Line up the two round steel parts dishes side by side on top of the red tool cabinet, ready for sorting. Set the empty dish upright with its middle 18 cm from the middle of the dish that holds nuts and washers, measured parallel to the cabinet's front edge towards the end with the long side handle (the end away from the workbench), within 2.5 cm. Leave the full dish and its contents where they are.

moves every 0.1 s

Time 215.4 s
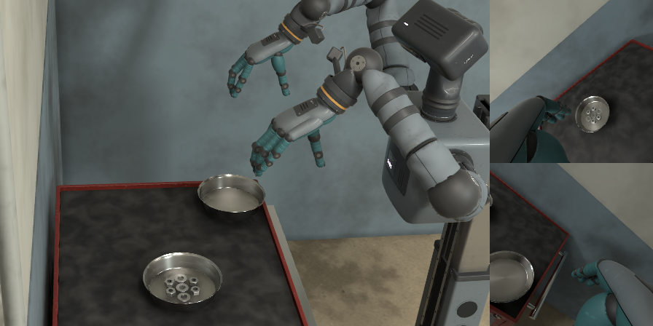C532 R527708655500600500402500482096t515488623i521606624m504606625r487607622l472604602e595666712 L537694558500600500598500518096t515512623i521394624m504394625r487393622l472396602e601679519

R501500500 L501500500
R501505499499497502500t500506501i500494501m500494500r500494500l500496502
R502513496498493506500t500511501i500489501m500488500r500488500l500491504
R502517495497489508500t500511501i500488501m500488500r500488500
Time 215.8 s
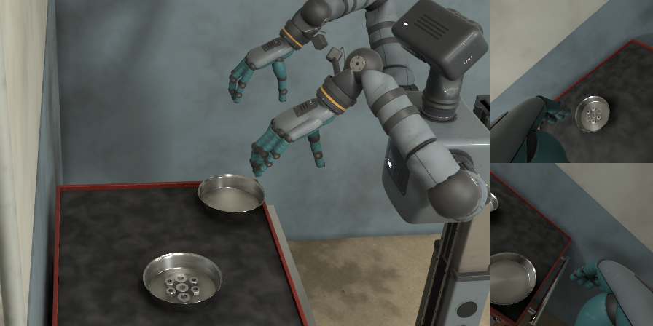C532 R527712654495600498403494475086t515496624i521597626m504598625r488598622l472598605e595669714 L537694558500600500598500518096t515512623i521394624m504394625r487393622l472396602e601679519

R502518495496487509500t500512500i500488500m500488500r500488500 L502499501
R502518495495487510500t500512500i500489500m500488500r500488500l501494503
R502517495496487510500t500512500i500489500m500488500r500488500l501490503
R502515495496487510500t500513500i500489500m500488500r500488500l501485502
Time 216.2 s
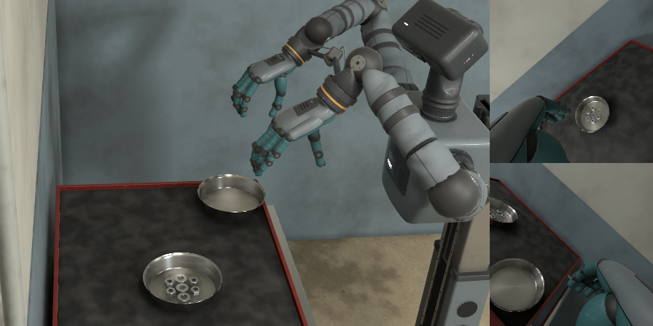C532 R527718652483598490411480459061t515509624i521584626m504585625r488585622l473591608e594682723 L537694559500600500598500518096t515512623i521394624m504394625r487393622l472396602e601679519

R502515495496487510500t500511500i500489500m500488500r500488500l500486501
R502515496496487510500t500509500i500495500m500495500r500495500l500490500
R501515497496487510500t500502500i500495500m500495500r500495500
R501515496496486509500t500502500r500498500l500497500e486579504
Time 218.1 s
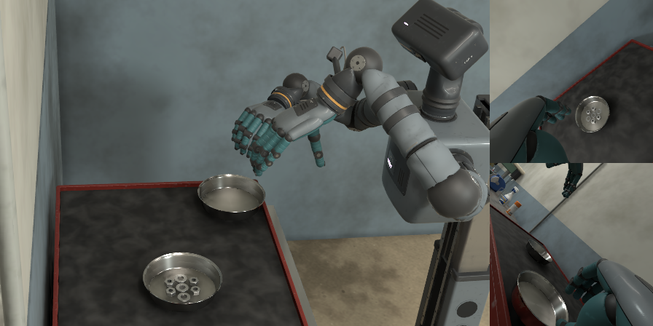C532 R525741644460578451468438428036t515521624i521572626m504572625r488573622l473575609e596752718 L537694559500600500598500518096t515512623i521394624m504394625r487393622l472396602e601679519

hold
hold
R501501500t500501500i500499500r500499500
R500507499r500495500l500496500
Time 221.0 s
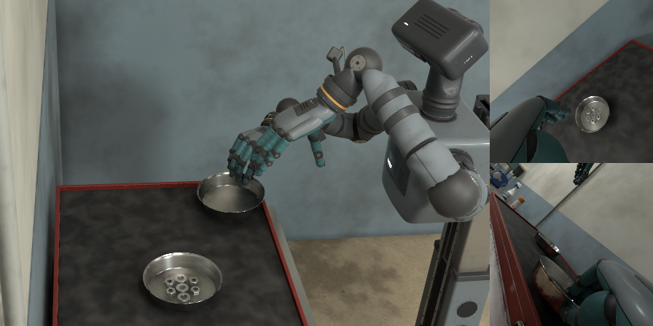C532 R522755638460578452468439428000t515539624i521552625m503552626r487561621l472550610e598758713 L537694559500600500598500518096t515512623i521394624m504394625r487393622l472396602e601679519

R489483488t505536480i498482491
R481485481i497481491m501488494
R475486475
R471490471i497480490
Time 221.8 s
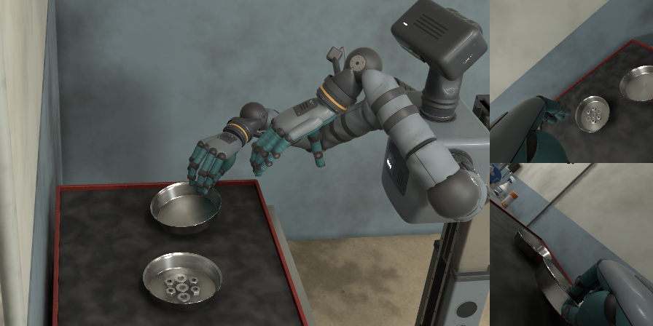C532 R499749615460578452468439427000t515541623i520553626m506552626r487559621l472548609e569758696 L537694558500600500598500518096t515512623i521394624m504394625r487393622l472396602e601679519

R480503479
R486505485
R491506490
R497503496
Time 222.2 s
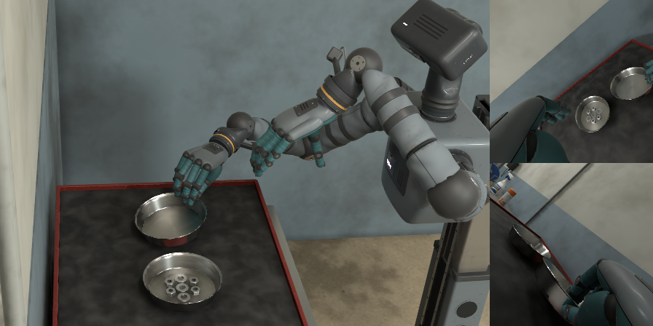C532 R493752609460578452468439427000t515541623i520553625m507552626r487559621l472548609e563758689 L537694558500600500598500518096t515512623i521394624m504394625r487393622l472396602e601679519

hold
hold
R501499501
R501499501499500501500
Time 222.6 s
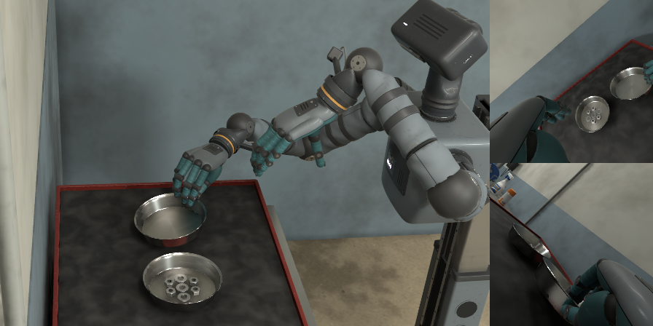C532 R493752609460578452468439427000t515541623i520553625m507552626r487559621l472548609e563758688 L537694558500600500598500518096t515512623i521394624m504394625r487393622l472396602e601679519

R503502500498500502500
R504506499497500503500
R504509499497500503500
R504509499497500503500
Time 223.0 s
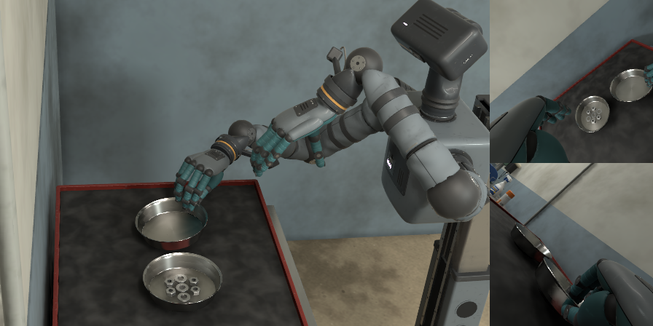C532 R494755608457575449470436430000t515541623i520553625m507552626r487559621l472548609e566761689 L537694558500600500598500518096t515512623i521394624m504394625r487393622l472396602e601679519

R503508500498500503500t505533482m499487493r501498500
R502506500
R501503500m498486492
hold
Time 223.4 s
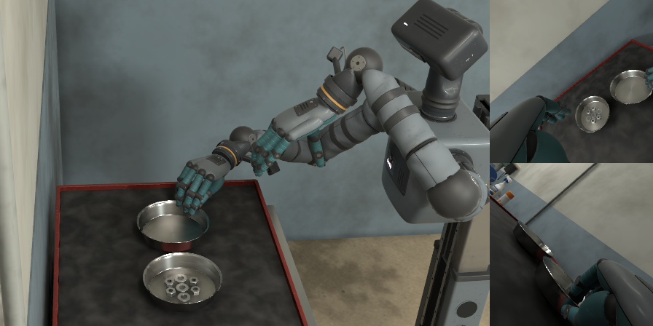C532 R494758608456573449472434430000t515541623i520553625m504552626r488560621l472548609e568762689 L537694558500600500598500518096t515512623i521394624m504394625r487393622l472396602e601679519

Rr500496499
Rm503490494
R501500501500500499500t505526488i500484493m503492496
Rt502509497i500494498m501498499r500499500
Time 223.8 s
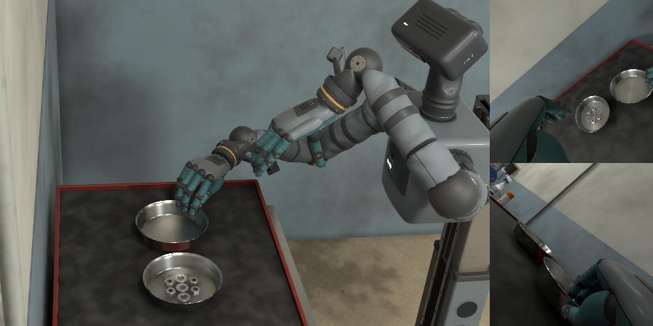C532 R494758608456574449471434430000t515541624i523553626m503552626r488559621l472548609e568762689 L537694558500600500598500518096t515512623i521394624m504394625r487393622l472396602e601679519

R502499501500500500500t499499500i499500500m499500500r500501500
R502499501t499499500i497501500m499501500r500502500l500502500
R501498502t499499499i499501499m499502499r500503500l500503500
R502492504t500498499i499502499m499502499r500503500l500504500
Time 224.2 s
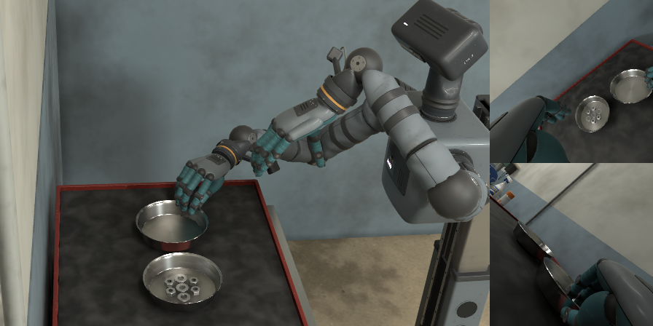C532 R494757608456574449471435430002t514538624i520555626m501554626r487561621l473551609e568762689 L537694558500600500598500518096t515512623i521394624m504394625r487393622l472396602e601679519

R503485505t500495500i500505500m499507500r500505500l500506500
R505477507501500500500t500488501i500511500m500514501r500511500l499515500
R506470510503500498500t501484501i501515500m500513500r500515500l500517500e489489503
R506462513507501496500t501486501i501513500m502514500l500515500
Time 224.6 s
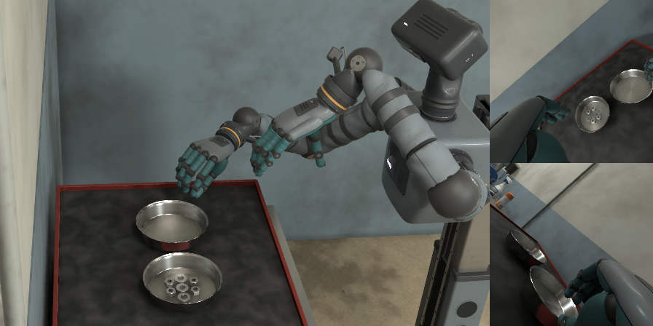C532 R496746612458577451470438428028t515525624i520568625m501567626r487575622l472567610e565759691 L537694558500600500598500518096t515512623i521394624m504394625r487393622l472396602e601679519

R507459515510502494500t501493500m501508499r501506500l500510500
R507460517510503494500m501505499r501501500l500507500
R507465517509502494500m502502500r501498500
R506472514506501496500m502501500r500496500
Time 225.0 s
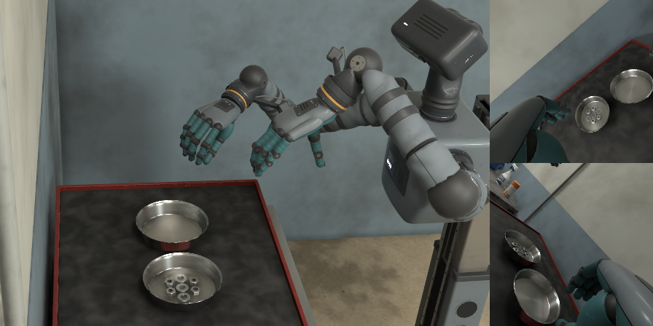C532 R498730619463586465463452421038t515521624i521573626m503573625r488577622l472575610e556746693 L537694558500600500598500518096t515512623i521394624m504394625r487393622l472396602e601679519

R505480510504501497500
R503490506
hold
hold
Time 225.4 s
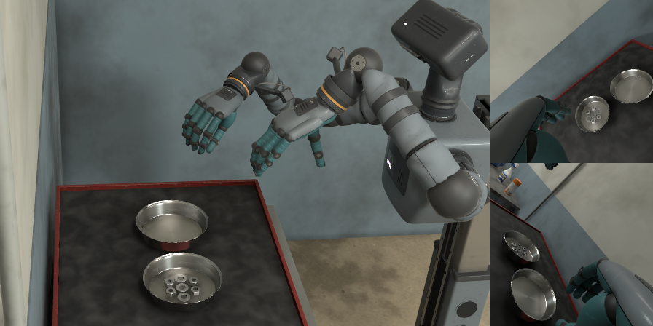C532 R499726621464588467461454420038t515520624i521573626m504574625r487574622l472575609e553741694 L537694558500600500598500518096t515512623i521394624m504394625r487393622l472396602e601679519

hold
hold
hold
hold
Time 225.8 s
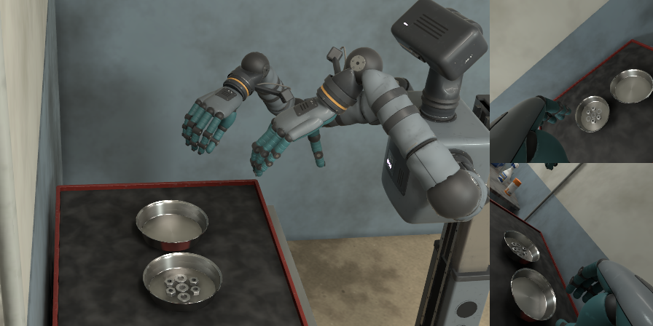C532 R499726621464588467461454420038t515520624i521573626m504574625r487574622l472575609e553741694 L537694558500600500598500518096t515512623i521394624m504394625r487393622l472396602e601679519

hold
hold
hold
hold
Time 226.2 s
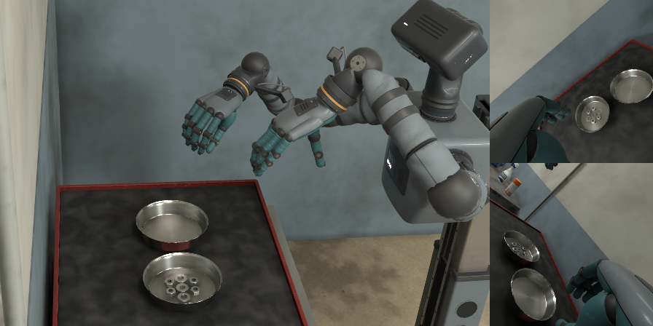C532 R499726621464587467461454420038t515520624i521573626m504574625r487574622l472575609e553741694 L537694558500600500598500518096t515512623i521394624m504394625r487393622l472396602e601679519

done
